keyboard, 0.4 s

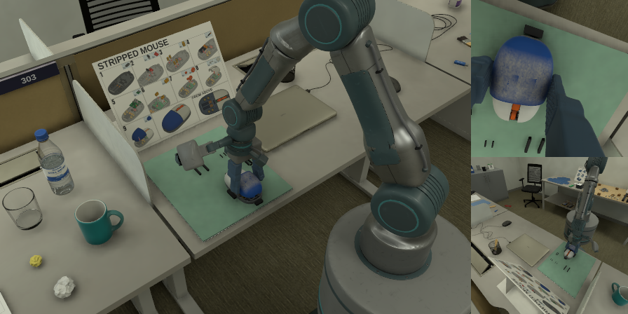R -23 932 866, -8 99 -9, -80 -12 -59, 69. Base. Camera 981, -2 69 73, 100 3 0

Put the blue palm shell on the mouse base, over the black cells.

> f3 e1 x3
